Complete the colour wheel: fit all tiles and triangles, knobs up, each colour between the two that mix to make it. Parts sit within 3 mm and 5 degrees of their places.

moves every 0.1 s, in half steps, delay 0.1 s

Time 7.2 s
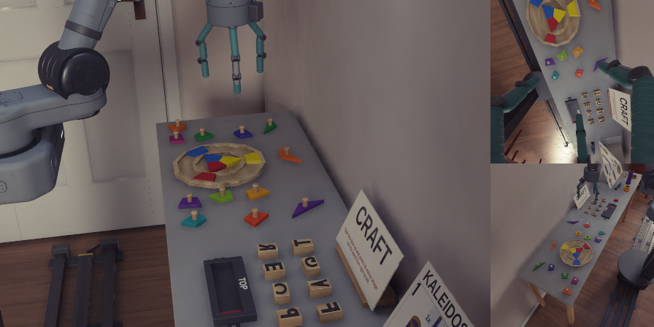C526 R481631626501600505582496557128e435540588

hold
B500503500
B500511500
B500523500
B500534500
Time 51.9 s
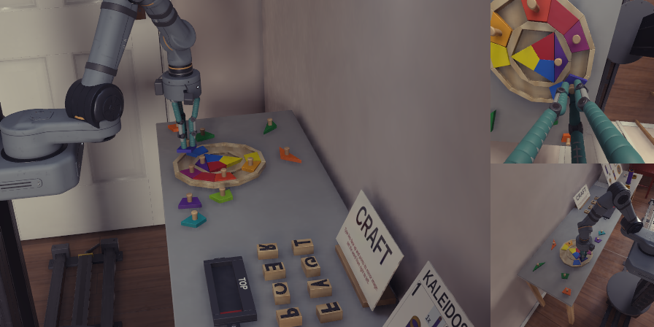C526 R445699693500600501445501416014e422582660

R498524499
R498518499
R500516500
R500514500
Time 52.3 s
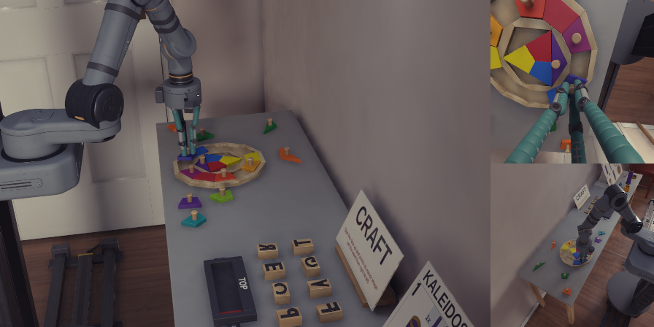C526 R445704693500600501445501416014e424584662

R500512500
R500508500
hold
hold
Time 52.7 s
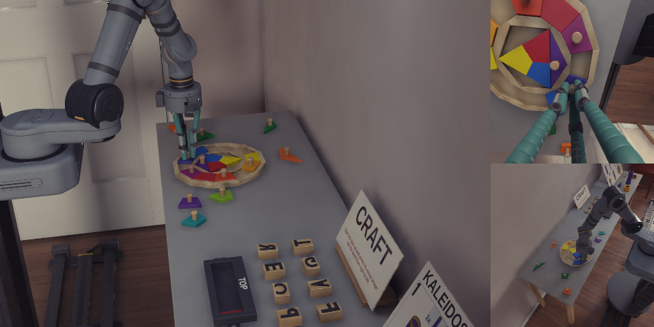C526 R445707693500600501445500416014e425585664

R500500500
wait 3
R500500500500500500511
hold
hold
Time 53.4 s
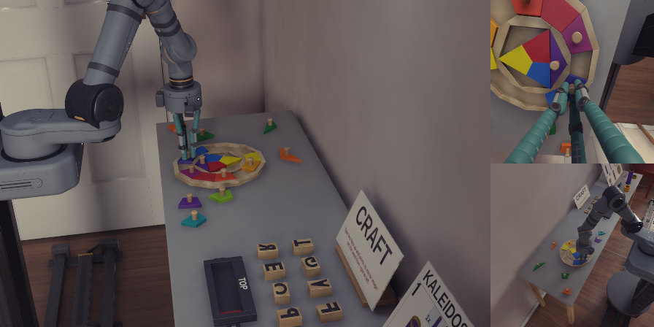C526 R445707693500600501445501416017e425585664

hold
hold
hold
R501482498500500500505
R498462499500498500500
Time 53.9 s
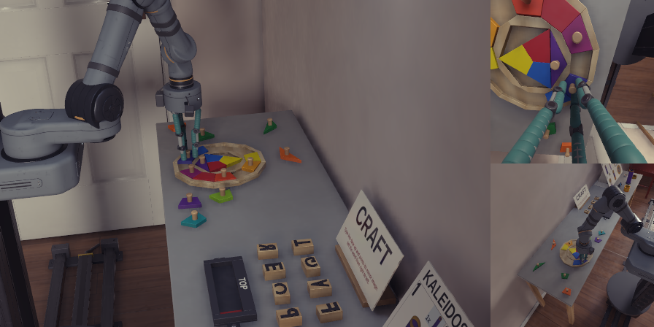C526 R445707693500600501445501416024e425585664

R487462504
R477474506
R483488507
R494496504
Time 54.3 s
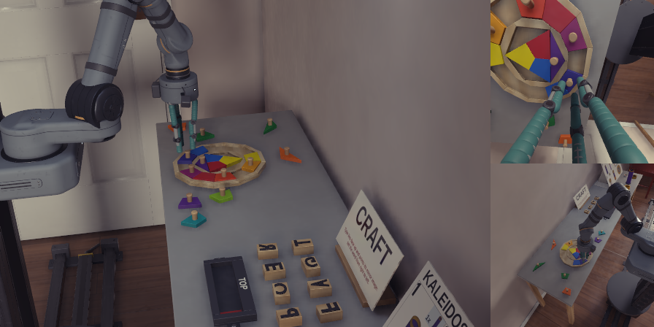C526 R443700693500600501446501416030e421581660

hold
hold
B500503500
B500512500
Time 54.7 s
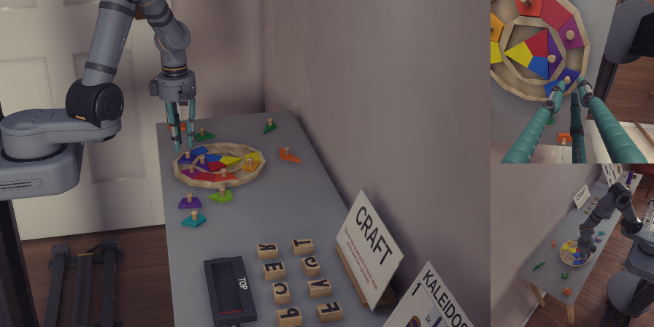C526 R442699694500600501446501416030e420581660

B500525500
B500538500
B500549501
B500557501
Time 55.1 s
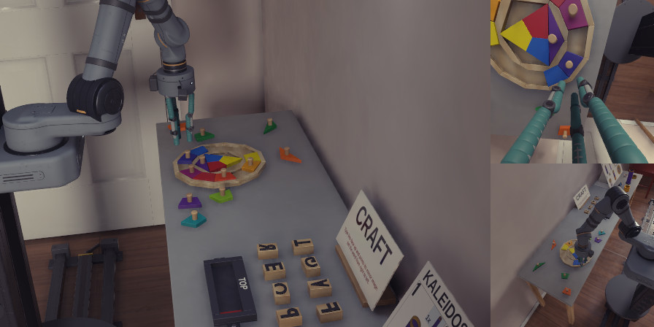C526 R440699706500600501446501416030e419581670

B500561500
B500562500
B500560500
B500556500
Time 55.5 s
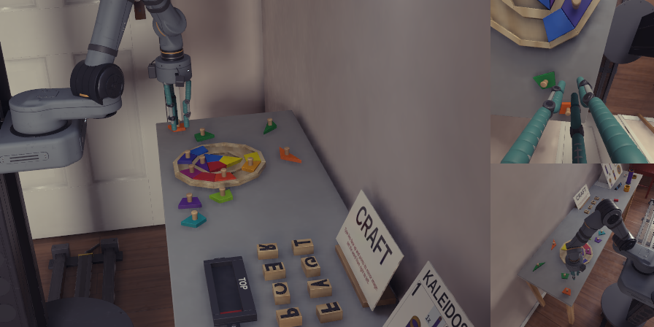C526 R437699732500600501446501416030e416581695

B500549500
B500539501
B500526501
B500513500
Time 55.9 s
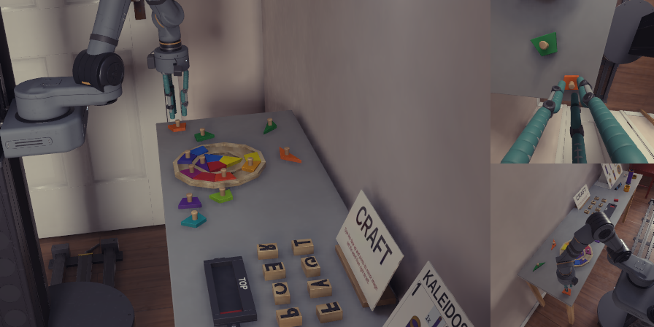C526 R434699754500600500446500416030e412581720

hold
hold
hold
hold
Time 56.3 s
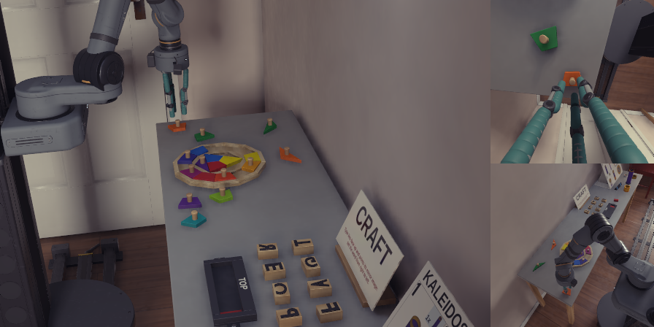C526 R434699754500600501446501416030e412581720

hold
hold
R500502500
R500516500
R499532502500500500493
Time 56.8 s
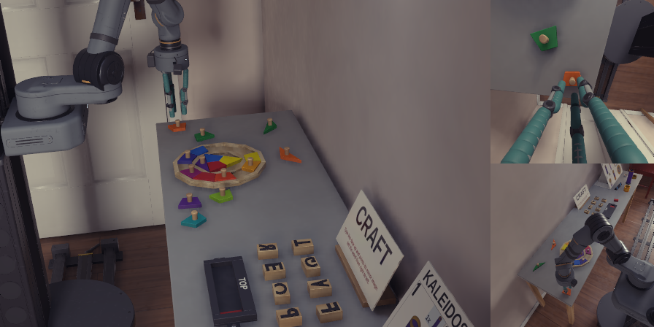C526 R434700754500600501446501416030e413582721

R499538502
R500536500
R500528500
R500520500
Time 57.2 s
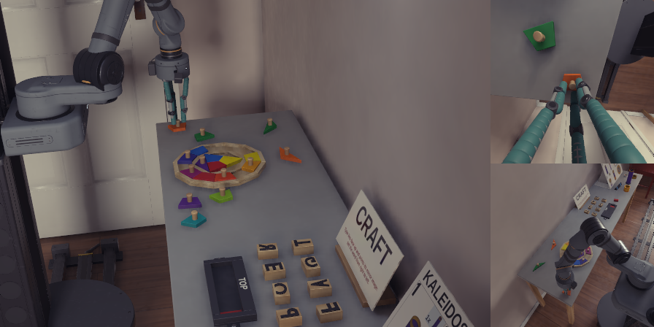C526 R434707754500600501446500416023e416586726

hold
hold
hold
R500502500500500500490
R500502500500500500490
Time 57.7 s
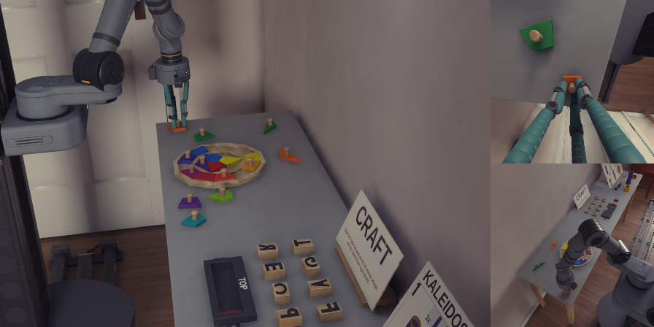C526 R434709754500600501446501416023e416586726

R500502500500500500490
R500502500500500500482
hold
hold
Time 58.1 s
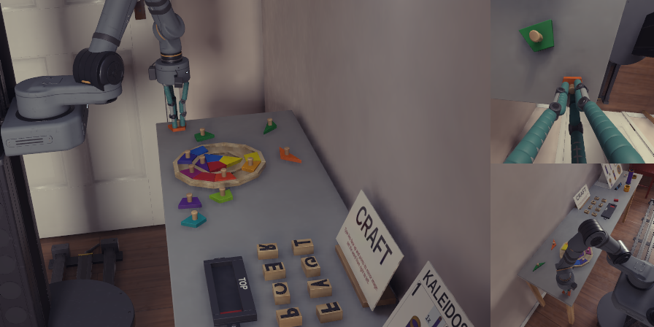C526 R434709754500600500446500416014e416586726

hold
hold
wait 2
R500480500500510500500
R501460498500526500500
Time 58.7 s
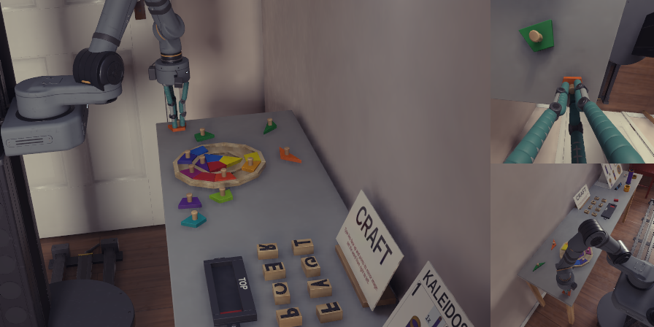C526 R434709754500600500445500416014e415585725

R508448488500548500500
R517452470500568500500
R533462438500580500500
R546474411500586500500
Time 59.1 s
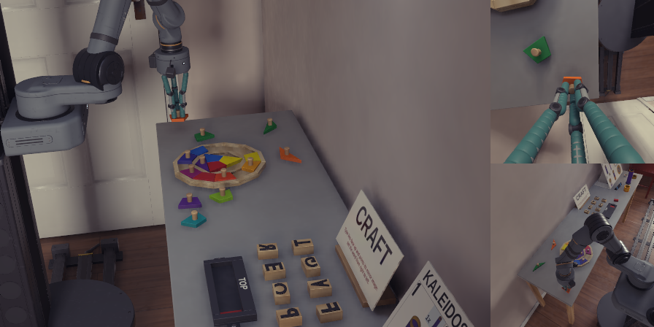C526 R435699751500600501421501439014e413581719

R554486395499588502500
R559494391499588502500
R560496389500588500500
R558498388498586499500
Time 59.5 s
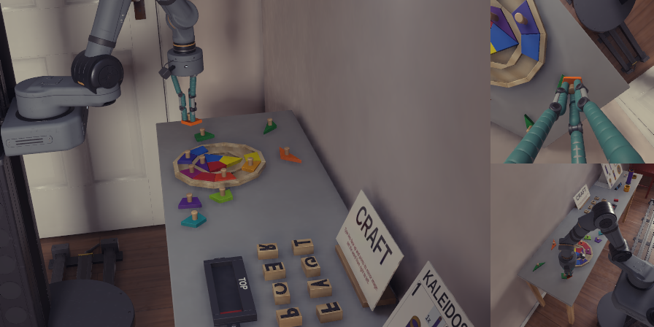C526 R447695730499600501400499500014e416578704

R557498390498586499500
R559500391498586499500
R560502389498588499500
R558504388498588499500
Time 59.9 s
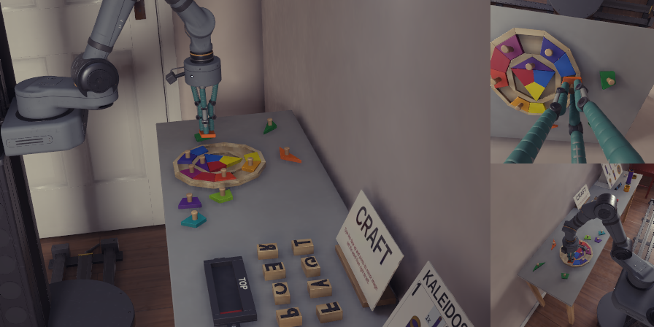C526 R460695706500600501421499562014e422579690

R560506389498586499500
R559506391498586499500
R554506402498578499500
R545506415498566499500
